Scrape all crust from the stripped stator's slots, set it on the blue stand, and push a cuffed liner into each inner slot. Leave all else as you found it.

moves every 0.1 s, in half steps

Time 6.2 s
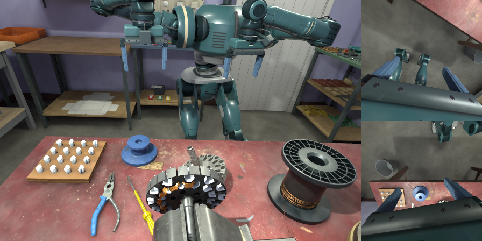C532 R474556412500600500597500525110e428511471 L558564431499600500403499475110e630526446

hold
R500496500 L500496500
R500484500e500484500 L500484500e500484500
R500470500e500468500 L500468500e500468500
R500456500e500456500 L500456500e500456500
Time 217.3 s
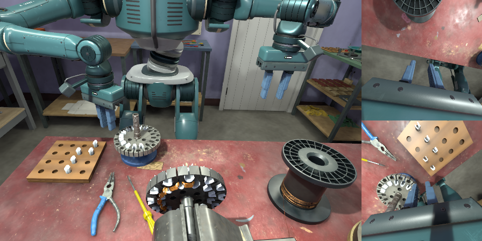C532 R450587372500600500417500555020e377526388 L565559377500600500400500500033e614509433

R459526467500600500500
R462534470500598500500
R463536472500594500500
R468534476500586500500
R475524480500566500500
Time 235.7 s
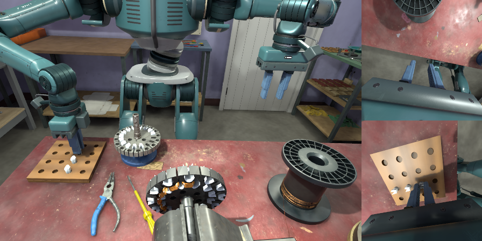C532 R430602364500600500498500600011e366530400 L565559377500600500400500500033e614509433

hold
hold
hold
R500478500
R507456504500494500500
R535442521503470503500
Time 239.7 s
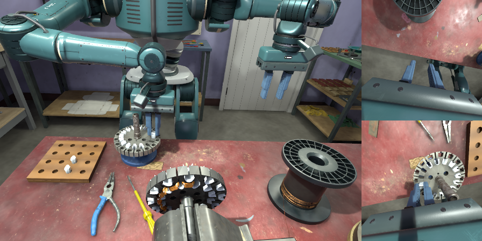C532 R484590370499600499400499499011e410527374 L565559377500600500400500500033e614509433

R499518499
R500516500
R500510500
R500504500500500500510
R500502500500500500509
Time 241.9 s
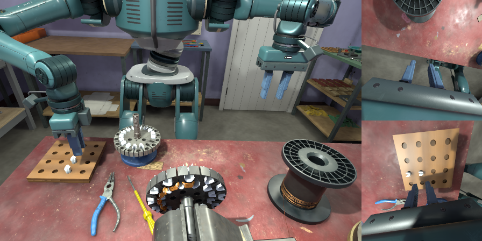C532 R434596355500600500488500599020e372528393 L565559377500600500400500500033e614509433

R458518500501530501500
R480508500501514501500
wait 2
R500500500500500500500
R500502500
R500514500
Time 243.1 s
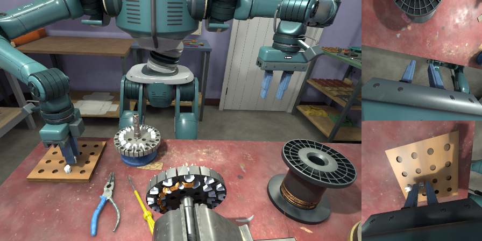C532 R430602355500600500498500600020e370530396 L565559377500600500400500500033e614509433

R500500500499500501492
hold
R500500500500500500500
R500500500500500500495
hold
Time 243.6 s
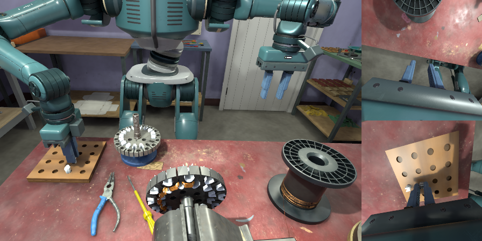C532 R430602355500600500498500600011e370530396 L565559377500600500400500500033e614509433

hold
hold
hold
R503476500
R511452500500494500500
R547438499503472503500
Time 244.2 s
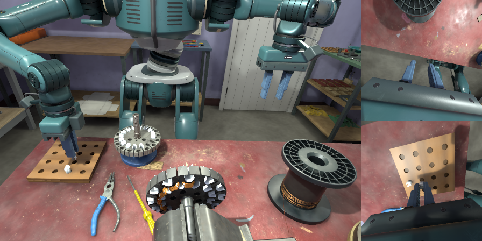C532 R432596355499600500494500600011e369529396 L565559377500600500400500500033e614509433

R586442499506450506500e560476438
R609442499506438508500e586478425
R615448499504434510500e601480428
R616464497503434508500
R622482497501434510500
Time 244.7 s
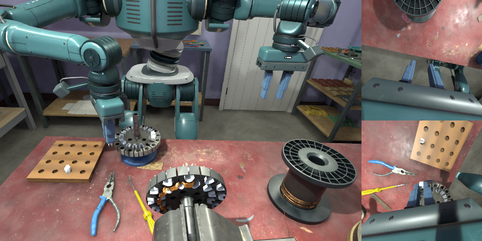C532 R461583354491600501441493580011e391524379 L565559377500600500400500500033e614509433

R620494507501434510500
R614498522499436510500
R588504548497440508500
R554508565497448506500
R524512550499468504500
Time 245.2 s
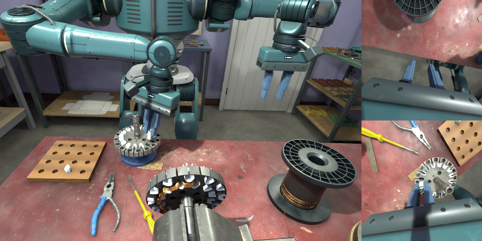C532 R484584364484599493409488539011e417523372 L565559377500600500400500500033e614509433

R507512521500488500500
R501510504500498500500
hold
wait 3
R499500499
hold
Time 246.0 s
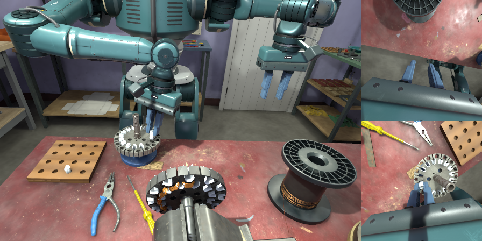C532 R484585366484598493408488537011e418524372 L565559377500600500400500500033e614509433

R499500499
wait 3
R500508500503498500500
R499516501
R501516504
hold
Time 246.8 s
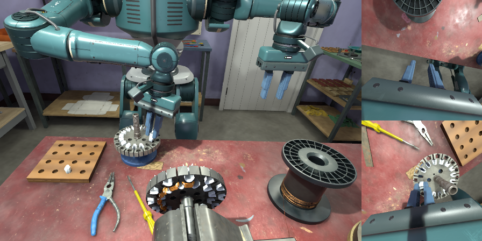C532 R484587366484599494408487537011e418525372 L565559377500600500400500500033e614509433

R504504501503500494500
R504504499506500492500
R499504499509500483500
R497506497509500477500
R496506499506500483500
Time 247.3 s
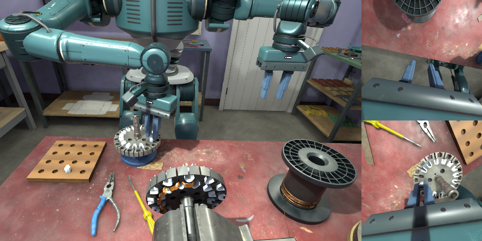C532 R484588366495600499407495536011e412527373 L565559377500600500400500500033e614509433

R499502499501500493500
hold
hold
R499508499501500499500
R497514500503500494500
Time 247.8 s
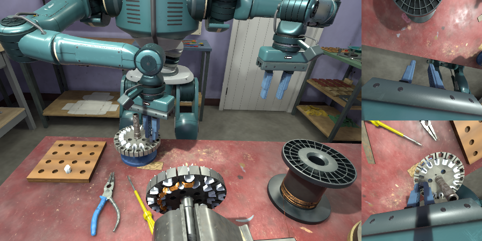C532 R484589365498600500407498536011e410528374 L565559377500600500400500500033e614509433

R497518500
R500516500
R501512499
R500504500500500500510
R500502500500500500509
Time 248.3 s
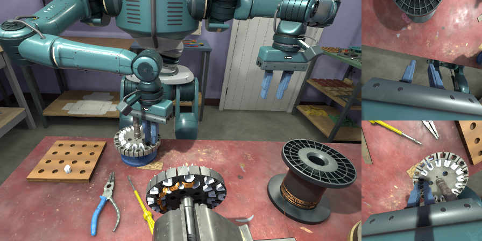C532 R483592365500600501407500536011e409529375 L565559377500600500400500500033e614509433

hold
hold
hold
hold
R493478482500510500500
R480458463500524500500
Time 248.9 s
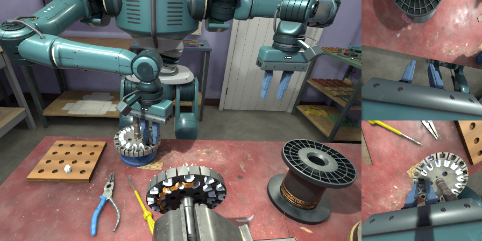C532 R483591364500600501408500538020e408529375 L565559377500600500400500500033e614509433

R451466445500544500500
R422488439500560500500
R395502449500568500500
R381508466500570500500
R377520476499570501500
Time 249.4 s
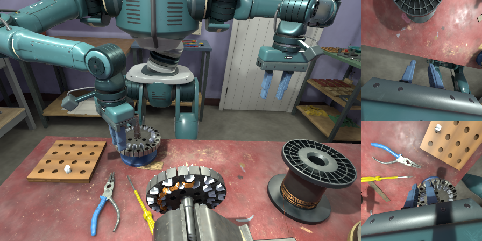C532 R461587351501600501439500580020e391527380 L565559377500600500400500500033e614509433

R381532477499570501500e416502546
R387540480500566500500
R394540481500562500500
R419530484500548500500
R448520490500530500500
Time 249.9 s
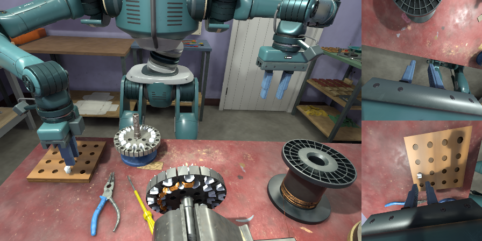C532 R433596347500600500492500600020e374528391 L565559377500600500400500500033e614509433

R475508494499514501500
hold
hold
hold
R501514499
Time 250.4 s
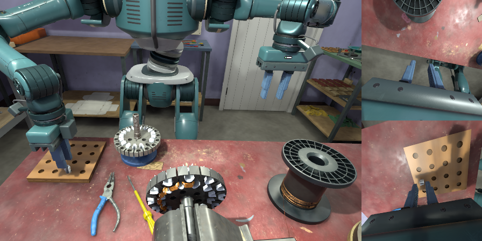C532 R430597346500600500498500600020e373528393 L565559377500600500400500500033e614509433

R501526499
R501526501
R500516500
hold
hold
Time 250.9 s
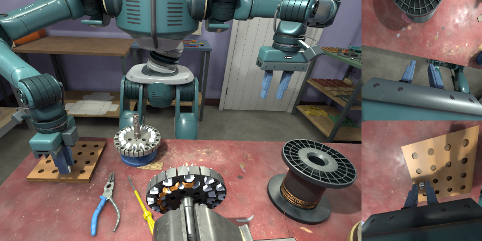C532 R430602346500600500498500600020e373530393 L565559377500600500400500500033e614509433

hold
R501500501500500500492
hold
R500500500500500500494
R500500500500500500495
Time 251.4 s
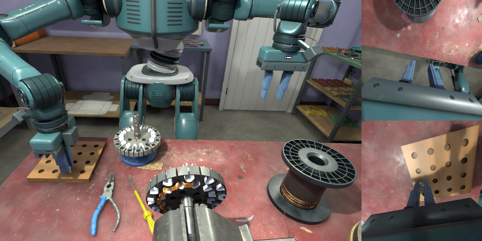C532 R430602346500600500498500600011e373530393 L565559377500600500400500500033e614509433

hold
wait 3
R500478500
R507456501501496501500
R541444507503482503500
R578448516506468506500
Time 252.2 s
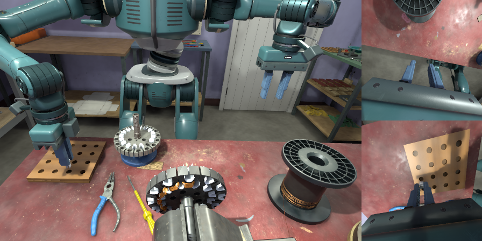C532 R433595347499600500493500600011e374528391 L565559377500600500400500500033e614509433

R600450521506458508500e569484445
R605452523506456508500e579480444
R609460521506454508500e591482446
R609472521504456510500
R612484521501454510500
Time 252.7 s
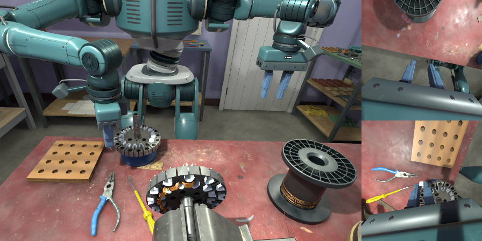C532 R461584352490599503455493589011e396524377 L565559377500600500400500500033e614509433

R607496526501456510500
R589502541501460510500
R565506551501466507500
R535512538500478503500
R511514514
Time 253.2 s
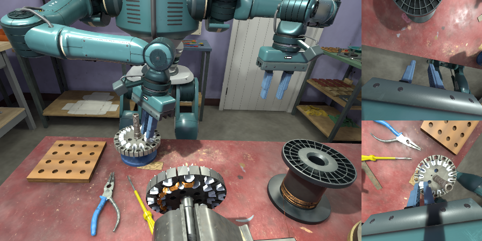C532 R482584361482598499429488570011e417524372 L565559377500600500400500500033e614509433

hold
R499504499
hold
hold
R500510500
R501518501
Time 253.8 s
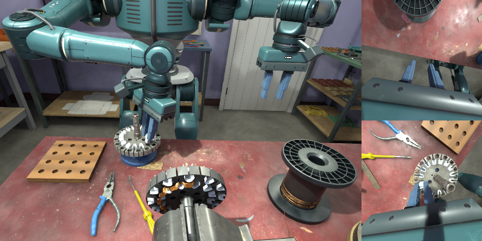C532 R482586362483599500429488569011e417525372 L565559377500600500400500500033e614509433

R503516503501500501500
hold
R503502500501500496500
R501502499503500489500
R499504499501500482500
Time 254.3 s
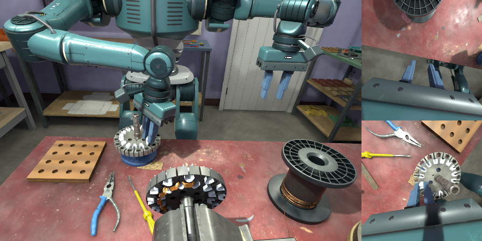C532 R482588362485599501429489569011e416527373 L565559377500600500400500500033e614509433

R496506499499500476500
R497504500499500482500
hold
R500500500
hold
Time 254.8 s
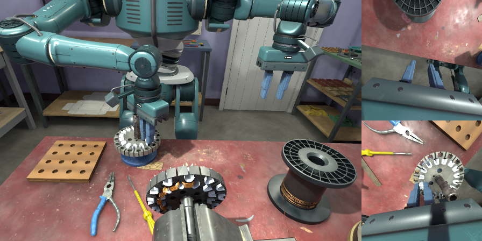C532 R481589362497600501428497569011e409528374 L565559377500600500400500500033e614509433

R500502500
R500508500500500497500
R497516500500500494500
R497518500
R499516499
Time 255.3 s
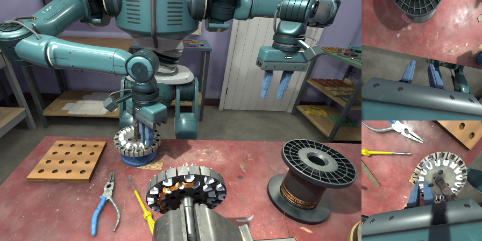C532 R481592362500600500428499569011e407530375 L565559377500600500400500500033e614509433

R500510500
R500504500500500500510
R500504500500500500509
hold
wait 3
R500486500
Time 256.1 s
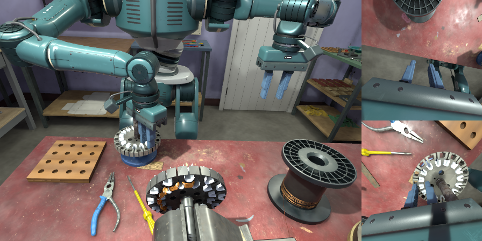C532 R481592362500600500428499569020e407530375 L565559377500600500400500500033e614509433

R500466500
R500436500
R499412501500500500540
R499404513500500500540
R496412527500500500540
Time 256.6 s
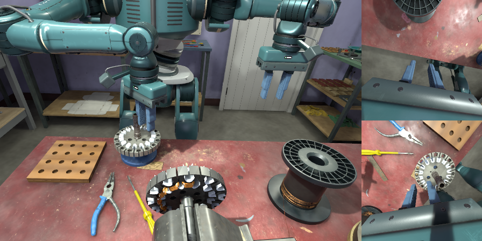C532 R481575363500600500428500569031e406523373 L565559377500600500400500500033e614509433

R491428548500500500540
R489446562501500501540
R489466557501500501539
R493478538
R497490517
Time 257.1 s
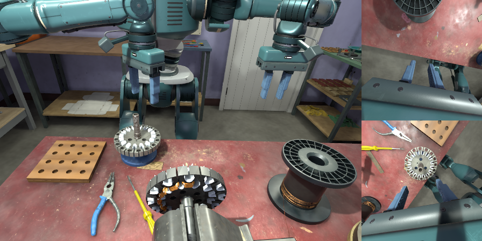C532 R479562375500600500428500569076e404517373 L565559377500600500400500500033e614509433

R500498506
hold
hold
hold
hold
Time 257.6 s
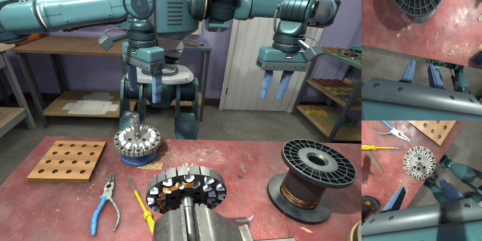C532 R479562376500600500428499569088e404517373 L565559377500600500400500500033e614509433

hold
hold
hold
hold
hold
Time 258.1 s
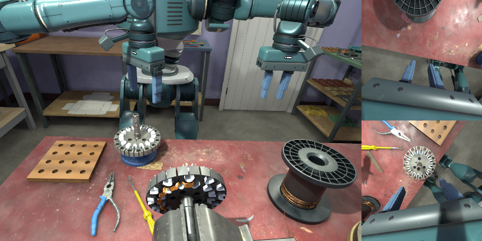C532 R479562376500600500428499569088e404517373 L565559377500600500400500500033e614509433

done
